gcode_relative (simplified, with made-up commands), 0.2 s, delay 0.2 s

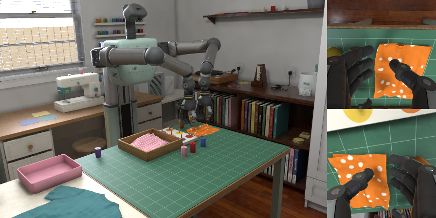R 404 129 59, 0 -1 -100, -99 11 0, 26, tips 0 -23 145, 23 21 146, 0 21 146, -23 21 147. L 417 265 59, 1 -1 -100, 100 -10 1, 26, tips 0 23 145, 23 -21 146, 0 -21 147, -23 -21 146. Base. Camera 1536 -1150 624, -70 66 -27, 69 72 -4

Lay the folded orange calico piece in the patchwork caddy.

T1 G91 G1 X0.3 Y0.4 Z-11.8 A0.0 B0.0 C0.0 S25.9
T2 G91 G1 X-0.1 Y-0.2 Z-10.8 A0.0 B0.0 C0.0 S25.8
